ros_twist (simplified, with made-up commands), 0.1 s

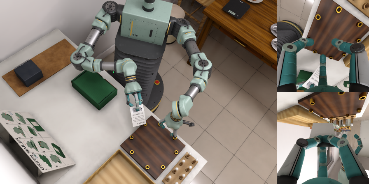R 577 75 175, 76 42 -49, -21 88 42, 0, tips 0 -6 146, 5 3 145, -7 4 146. L 643 270 170, 1 1 -100, 89 45 2, 50, tips 0 32 147, 28 -16 146, -29 -17 147. Base. Camera 1236 69 1489, -50 0 -86, -20 97 11

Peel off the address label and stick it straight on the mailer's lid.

right_twist: {linear: {x: -0.002, y: 0.186, z: -0.015}, angular: {x: 0.18, y: -0.17, z: -0.14}}
right_gripper: {position: 0.000}
right_thumb: {thumb_x: 0.000, thumb_y: 0.000, thumb_z: 0.000}
right_index: {index_x: 0.000, index_y: 0.000, index_z: 0.000}
right_middle: {middle_x: 0.000, middle_y: 0.000, middle_z: 0.000}
left_twist: {linear: {x: 0.000, y: 0.000, z: 0.000}, angular: {x: 0.00, y: 0.00, z: 0.00}}
left_gripper: {position: 0.050}
left_thumb: {thumb_x: 0.000, thumb_y: 0.000, thumb_z: 0.000}
left_index: {index_x: 0.000, index_y: 0.000, index_z: 0.000}
left_middle: {middle_x: 0.000, middle_y: 0.000, middle_z: 0.000}
cmd_vel: {linear: {x: 0.000, y: 0.000}, angular: {z: 0.00}}
